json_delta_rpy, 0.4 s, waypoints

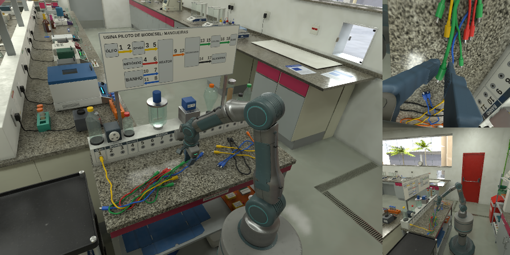R 446 188 112, 22 -2 -97, 97 14 22, 15. Base. Camera -465 530 962, 78 -30 -55, -33 -94 4

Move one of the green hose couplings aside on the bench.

{"arm": {"position": {"x": -66.8, "y": -12.8, "z": -44.3}, "rotation": {"roll": -1.2, "pitch": 6.3, "yaw": -5.8}, "grip": 0.00}, "base": {"forward": 0.0, "left": -0.2, "turn_left": 0.0}}
